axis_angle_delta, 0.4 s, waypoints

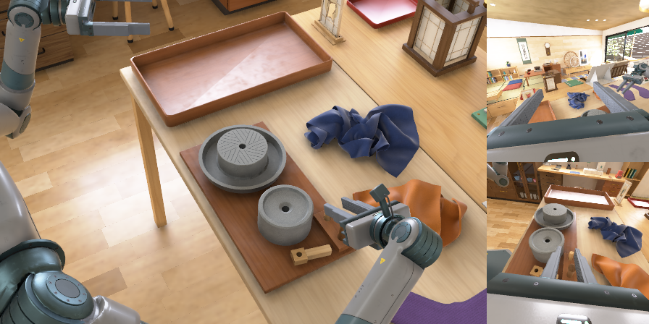R 679 -246 137, 17 80 -58, 98 -22 -2, 32. L 573 303 375, 83 -56 -7, -55 -83 6, 128. Camera 61 -702 1115, 41 52 -75, 79 -62 0

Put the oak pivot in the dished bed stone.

right position: 2.0 2.2 -2.6; rotation: -0.81 -0.15 0.56 5.1
left position: 0.0 0.0 0.0; rotation: -0.13 -0.87 -0.47 0.1
